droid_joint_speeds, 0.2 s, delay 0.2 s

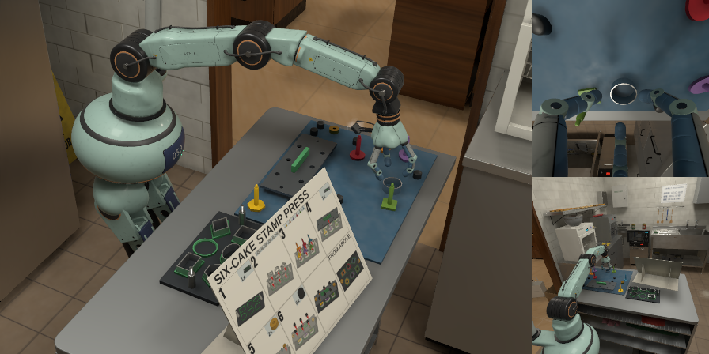R joints 4 62 35 0 68 -56, 731 -58 76, 17 -2 -99, 61 79 9, 60, tips 0 -38 146, 33 19 146, -33 19 147. Torso joints 303. Base. Camera 859 -1611 1211, -23 76 -61, 95 30 2

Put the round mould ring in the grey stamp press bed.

[-0.01, 0.03, -0.02, 0.00, -0.01, 0.01, 0.58, 0.000, 0.000, 0.000, 0.000, 0.000, 0.000, 0.000, 0.000, 0.000, 0.000, 0.000, 0.000, 0.00]
